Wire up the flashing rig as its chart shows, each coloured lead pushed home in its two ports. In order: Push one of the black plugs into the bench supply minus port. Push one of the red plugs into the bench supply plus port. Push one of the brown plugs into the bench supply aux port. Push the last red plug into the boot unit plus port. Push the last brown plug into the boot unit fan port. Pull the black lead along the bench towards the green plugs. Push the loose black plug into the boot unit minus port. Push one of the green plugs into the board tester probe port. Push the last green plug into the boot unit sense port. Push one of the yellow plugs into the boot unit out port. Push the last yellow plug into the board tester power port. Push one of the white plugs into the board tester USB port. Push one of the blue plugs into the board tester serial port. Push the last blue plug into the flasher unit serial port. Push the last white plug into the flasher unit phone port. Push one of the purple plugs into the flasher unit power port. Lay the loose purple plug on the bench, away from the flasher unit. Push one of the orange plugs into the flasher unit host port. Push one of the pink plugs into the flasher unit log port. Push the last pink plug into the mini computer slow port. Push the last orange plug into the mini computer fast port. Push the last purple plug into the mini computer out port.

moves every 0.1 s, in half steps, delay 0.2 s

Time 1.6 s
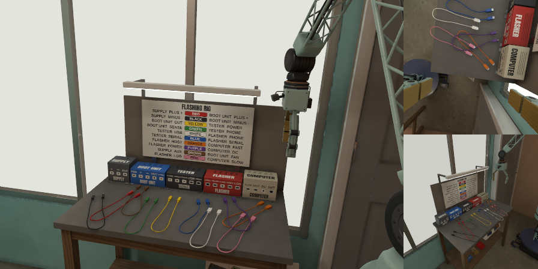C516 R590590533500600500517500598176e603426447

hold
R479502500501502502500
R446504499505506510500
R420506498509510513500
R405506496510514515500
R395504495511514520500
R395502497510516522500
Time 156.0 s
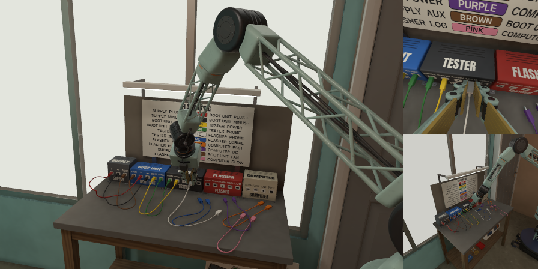C516 R493650583510583554598500482016e529485482

hold
R500500500498500499500
hold
R500502500504500501500
hold
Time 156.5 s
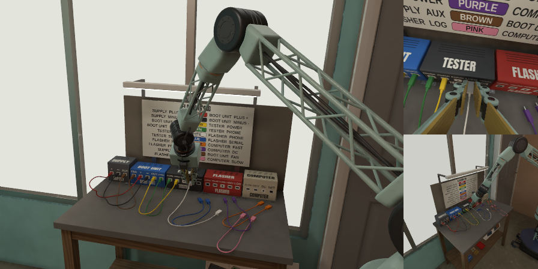C516 R493650583509583554598501482016e530485482

hold
R500500500
R500500500502500501500
hold
hold
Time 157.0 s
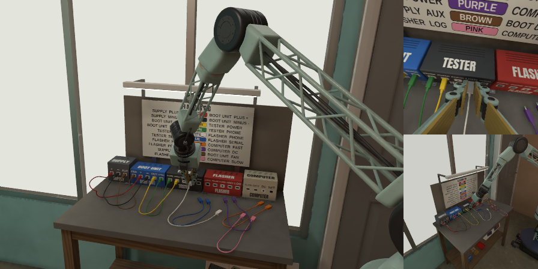C516 R493650583510583555598500482016e529485481

hold
hold
hold
R501500498498500499510
R500500500502498501508
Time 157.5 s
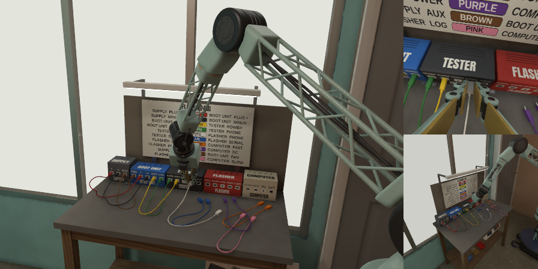C516 R493650583511584554598499481016e529486481

hold
R500500500502500501500
R501496498
R508478488502494501500
R515462477502486501500
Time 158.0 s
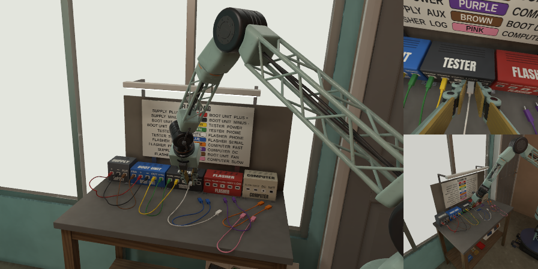C516 R493650583510583555598500482024e529485481

R519470470502480501500
R521494469500476500500
R523506469498474499500
R523506469498476499500
R521506471498480499500
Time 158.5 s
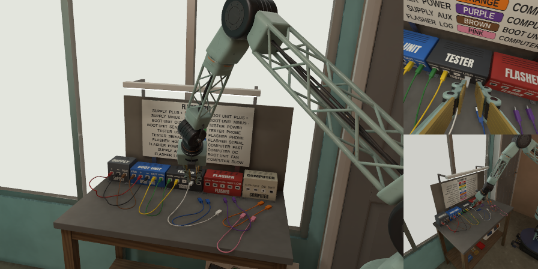C516 R498645575499582558600500501024e536475478

R521506471498480499500
R523504471498478499500
R523506471498478499500
R521506471498478501500
R518506472498478501500
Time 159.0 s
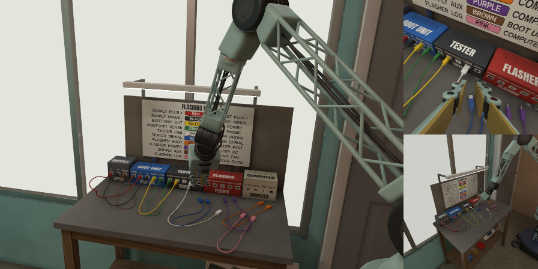C516 R504646567488582556598499522024e543470478

R520504474498480499500
R513502483500486500500
hold
R500500500
hold
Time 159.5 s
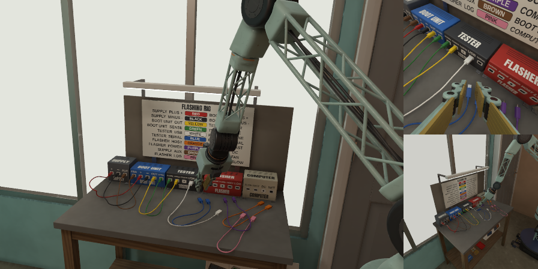C516 R508647562480581554593500536024e548468480

hold
R497508503
R495520509499500498500
R492528514
R492528514501500496500
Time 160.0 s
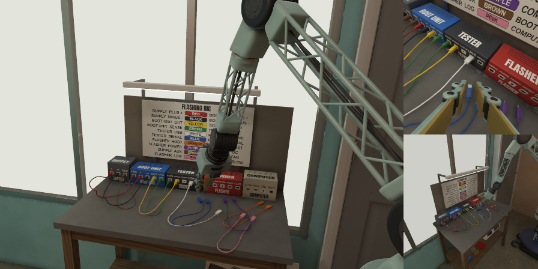C516 R507649563480582554593499535024e547470481

R492528512
R493528510502500499500
R496530507
R498528501
R502526494
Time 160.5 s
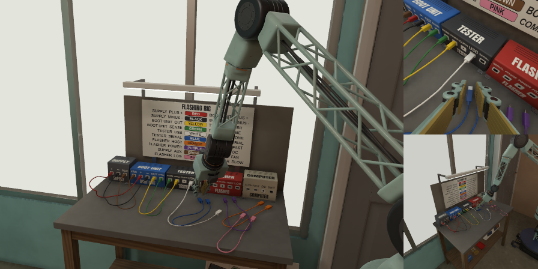C516 R505657566482582554593497535024e543477485

R506522487
R510512480
R512506479
R508502486
hold
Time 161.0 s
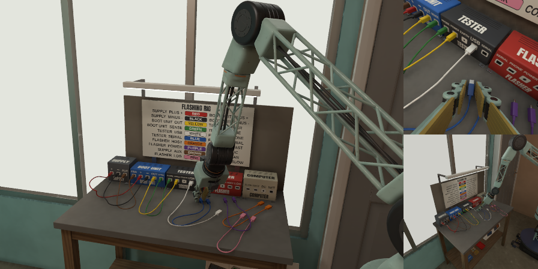C516 R507662562482582555593497536024e542480486

R501502498
hold
R500500500501500498476
hold
R500500500500500500500
R500500500
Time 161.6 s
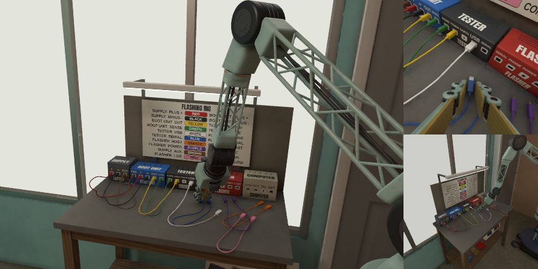C516 R508662561482582555593496536016e542480486

hold
R500478500
R500448500
R498426501498504499500
R495424509498510499500
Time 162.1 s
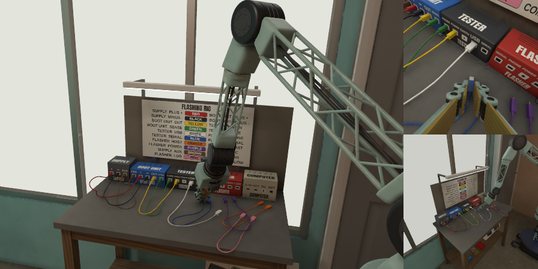C516 R508659561482582555593497536014e543475484

R492446514498518499500
R489478518500526500500
R486502521502528501500
R488504519502530501500
R488502519502530501500
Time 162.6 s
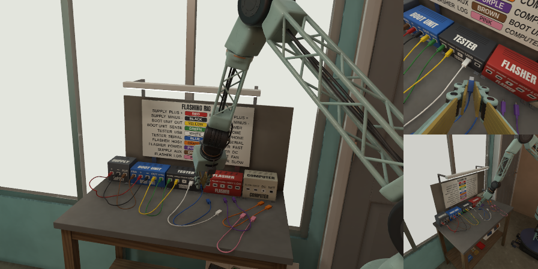C516 R505645565491583556598498519014e542469477

R486504521502532501500
R485506523502532501500
R487512525502530501500
R492520529502526501500
R497524526502516501500
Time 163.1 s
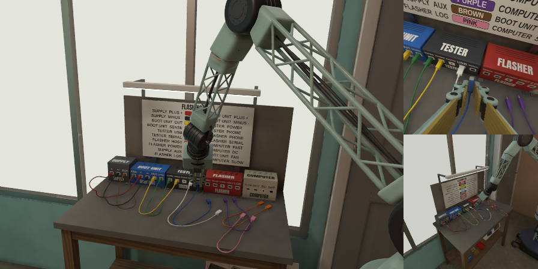C516 R502646571505583556600500492014e533476477

R500524521502506501500
R501514513
R501504504
hold
hold
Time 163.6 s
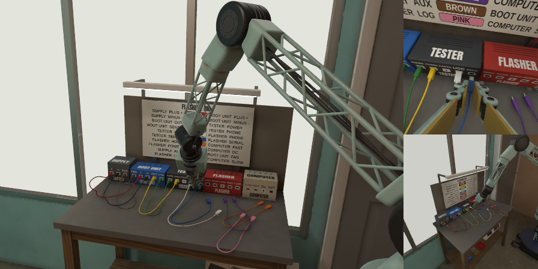C516 R501652576511582556598500482014e531482480

R499500504
R500500508
R502500509
R502500509
R502500509
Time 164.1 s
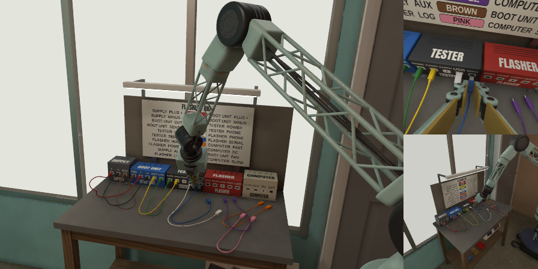C516 R501652577511582556598500482014e531482480

R502500509
R502500509
R502500513
R503500518
R505498520
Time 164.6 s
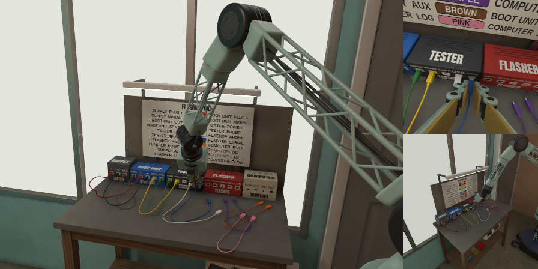C516 R502652579511582556598500482014e532483482

R504498522
R504498524
R503500518
hold
R502500509
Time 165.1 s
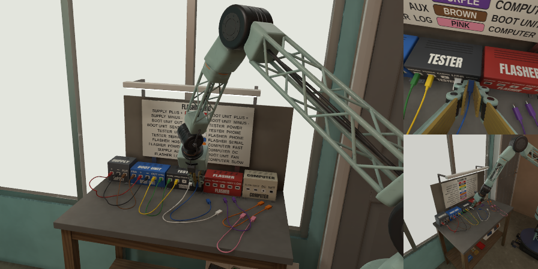C516 R502652581510584554598499482014e533483483

R499500502
R500500500
hold
hold
hold
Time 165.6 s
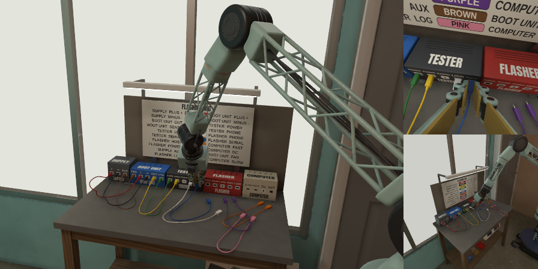C516 R502652581509582556598501482014e533483482

R500502500504500501500
hold
R500500500498500499500
hold
hold
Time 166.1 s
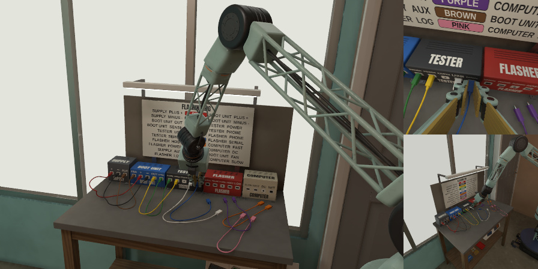C516 R502652581510581558598501483014e532483482

hold
hold
R500500500498500499510
hold
hold
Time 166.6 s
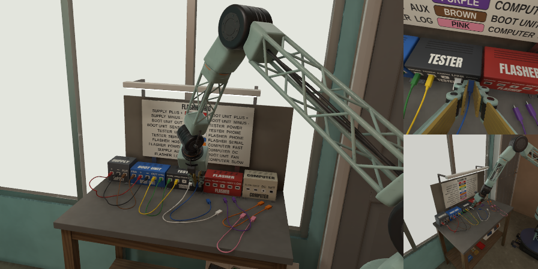C516 R502652581510582556598500482014e532483482

hold
hold
R502482494500498500500
R506456487500496500500
R515456477500488500500
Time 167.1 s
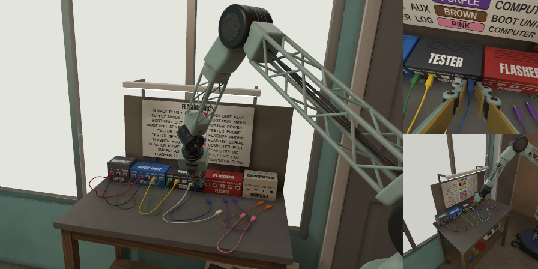C516 R502652581509582556599500483024e533482482

R524482467498480499500
R528502460498476499500
R526504460500476500500
R525506463498478499500
R526508466498478499500
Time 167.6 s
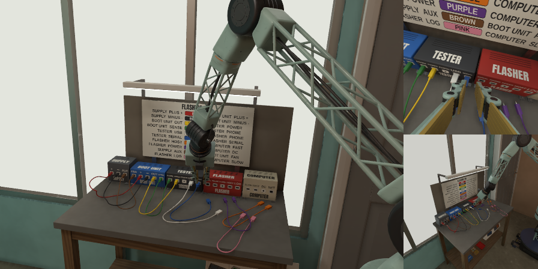C516 R508645572499581558600500501024e540471478

R527506464498478499500
R526506462498478499500
R522508467498480499500
R520506473498482499500
R511504482
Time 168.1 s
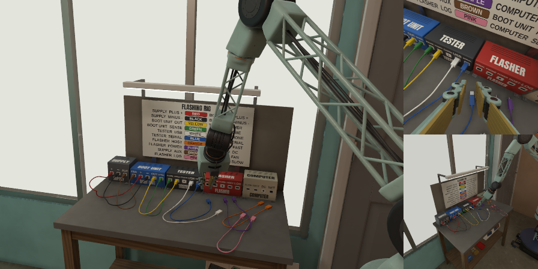C516 R514646563489582557598500520024e547467479

R504500493498496501500
hold
hold
R501524502
R505548504
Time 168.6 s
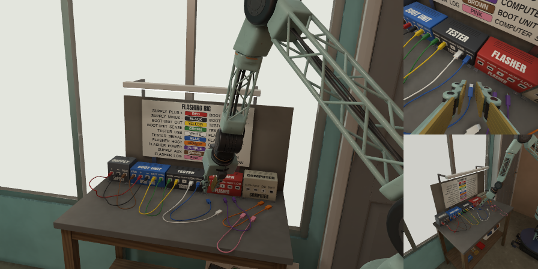C516 R516647560485582555596500527024e550466479

R505558504
R502552501
R500542500
R500532500
R501516498
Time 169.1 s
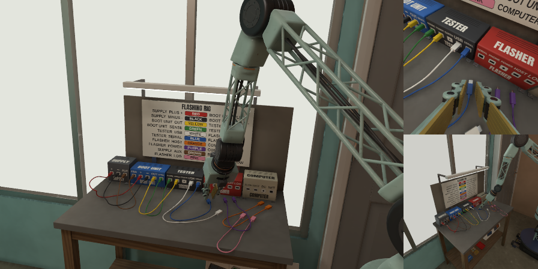C516 R517659560485582555596500527024e546477487

hold
hold
hold
R500500500500500500490
R500500500500500500490
R500500500500500500490
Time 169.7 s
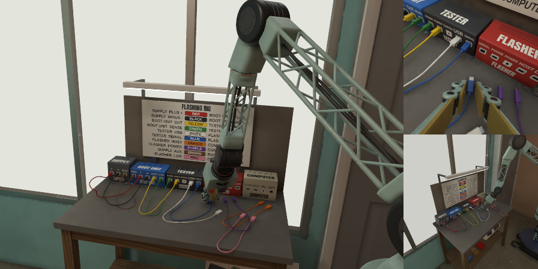C516 R517662560485582555596500527024e545479488

R500500500500500500485
hold
hold
R499484502
R499452502
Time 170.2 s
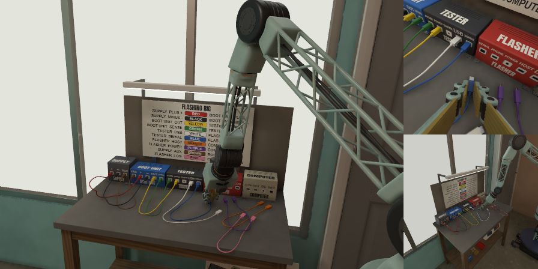C516 R517662560485582555596500527014e545479488

R499428502498504499500
R498422508498512499500
R491442516499518498500
R488474519501524498500
R487498523501528498500
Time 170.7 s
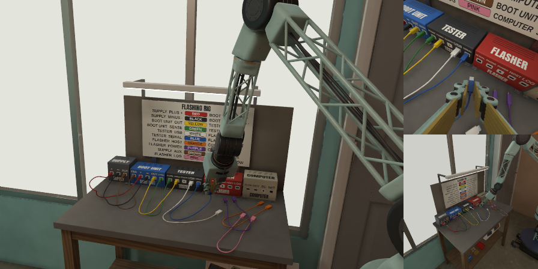C516 R516646562488582556598501520014e549466479

R487504523502530499500
R488504521502530499500
R489510524502530499500
R490518528501530498500
R494522529501522498500
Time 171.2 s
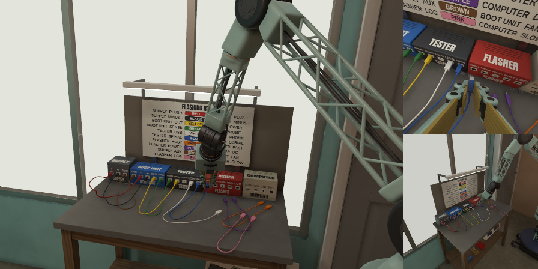C516 R513646568502582557600500495014e540471478

R499528527
R501520519504502501500
R502508509
hold
hold
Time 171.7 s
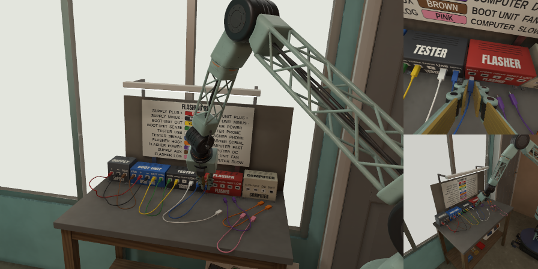C516 R512652574511582556598499482014e536478481

hold
R501500504
R500500508498502501500
R502500509
R502500507
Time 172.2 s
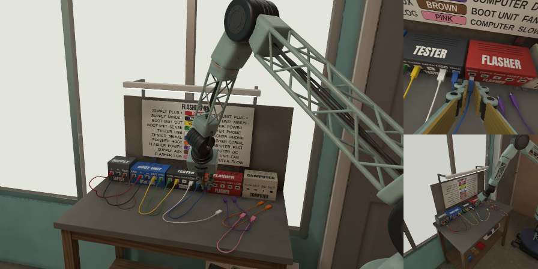C516 R512652575511582556598500481014e537479482

R502500509
R502500509
R501500511
R502500513
R503500518
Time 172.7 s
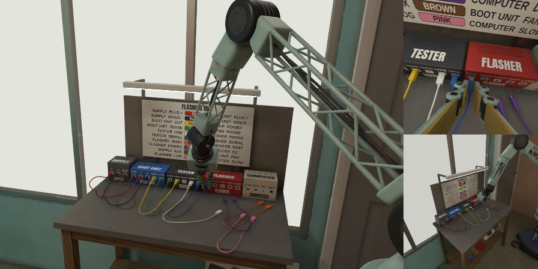C516 R513652577510583555598500481014e538479483

R503500518
R503500520
R504502524
hold
R502500515506500500500
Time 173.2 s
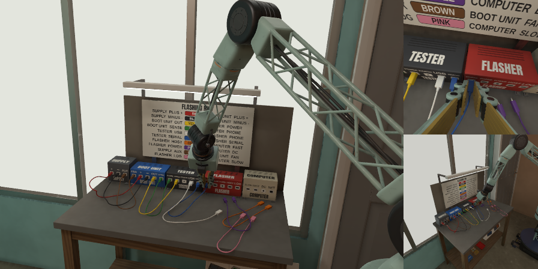C516 R513652579510584554598500481014e539480484

R500500508
R499500502
hold
R501500502
hold
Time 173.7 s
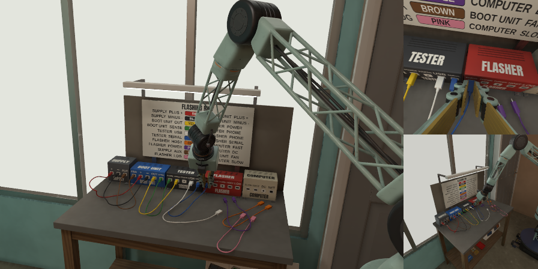C516 R513652579510582556598501482014e538480484

hold
R500500500500500500500
hold
hold
hold
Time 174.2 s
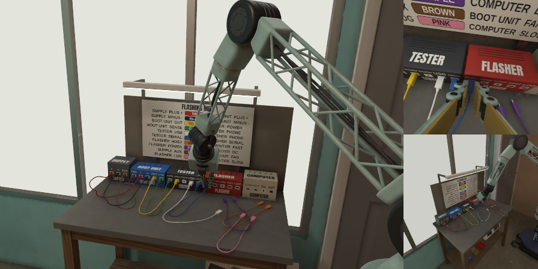C516 R513651579511584554598499481014e539479484

hold
hold
hold
R500500500504498501500
R500500500498500499500
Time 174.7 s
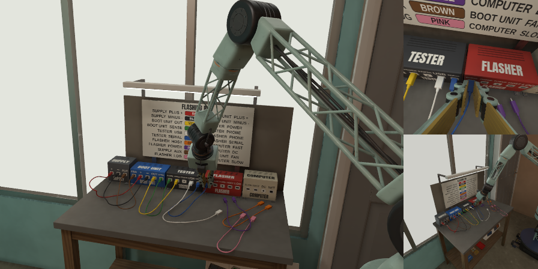C516 R513652579511583554598500481014e538480484

hold
hold
hold
hold
hold
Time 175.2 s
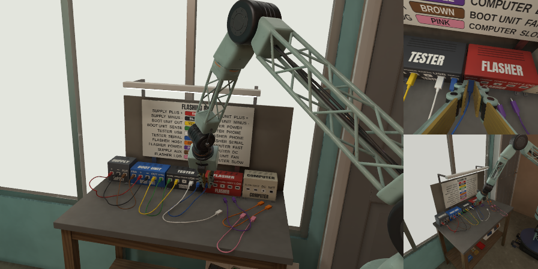C516 R513652579510583555598500481014e539480484

hold
R500500500500500500512
hold
hold
hold
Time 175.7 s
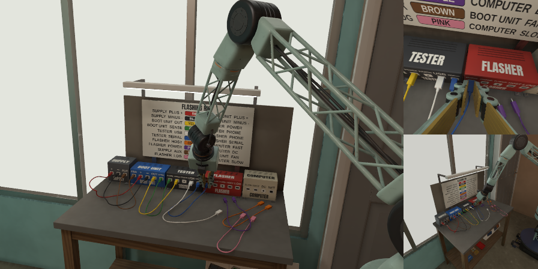C516 R513652579510583554598500481014e539480484

R501496498
R503476490504500499500
R507454477
R516462444502504499500
R528488417500508500500
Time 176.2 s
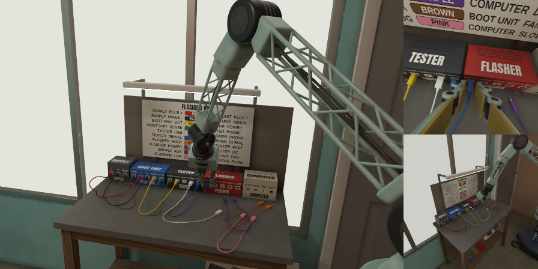C516 R514648578511582556598500481026e539475481

R532506403501510498500
R535508400499510498500
R531512399497510497500
R533510406497510497500
R527508420497510497500
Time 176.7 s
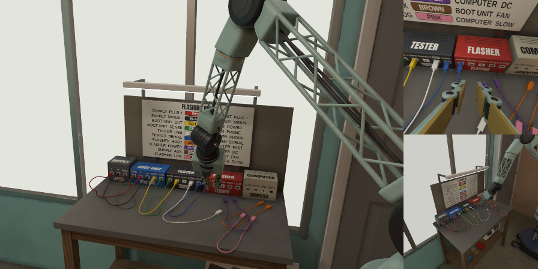C516 R520645554513582556597501475026e537467471

R522508438497508497500
R514508465497506497500
R508504488
hold
hold
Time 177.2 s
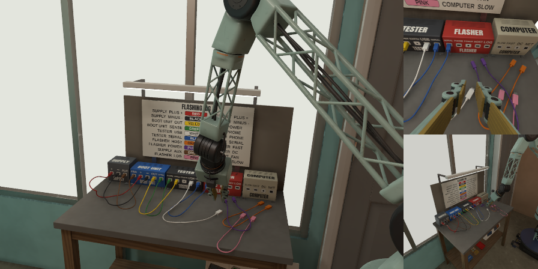C516 R526646538517582555595501470026e534464466

R500502500498510499500
R498504499500518500500
R496506501501526498500
R496506501501530498500
R496506501499530498500
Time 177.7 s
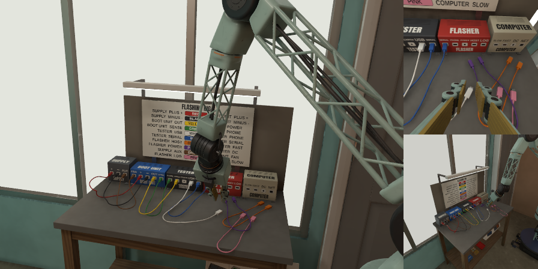C516 R526647538522582553592500461026e531466466

R496506501500530500500
R496516501500528500500
R496530501501524498500
R498544501501514498500
R500554500
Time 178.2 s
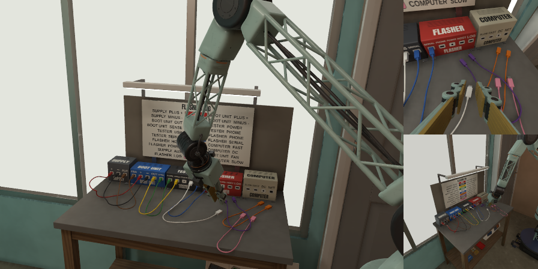C516 R524650538536582544577500437026e525474468

R500548500
R500536500
R500516500
R500504500499500502500
hold
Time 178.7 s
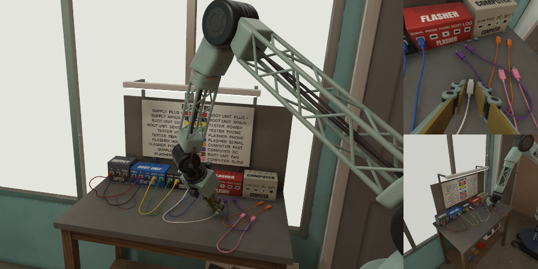C516 R524662538539582542575499434026e521483472

hold
R500502500500500500474
hold
hold
hold
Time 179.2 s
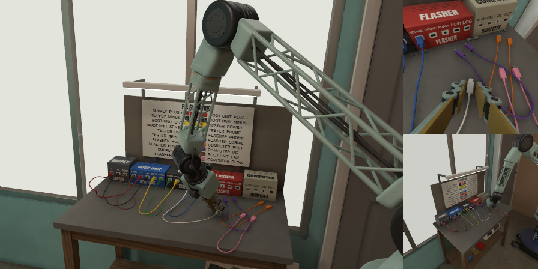C516 R524662538538582542575499433026e521482472

hold
R500500500
R500496500
R500470500
R499440502
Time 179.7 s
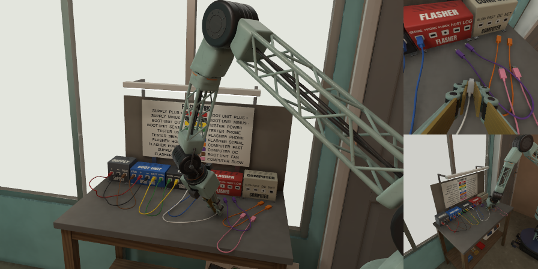C516 R524662538538582542575499433016e521482472

R499422512500494500500
R499428527500488500500
R498456545498480499500
R493488562500470500500
R492504571502466501500
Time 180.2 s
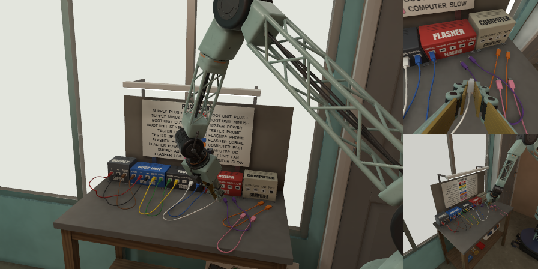C516 R524645544534583545581499441016e530469467

R491504568504464501500
R491502568503464503500
R490504570501466502500
R493510567501468502500
R497518562501474502500
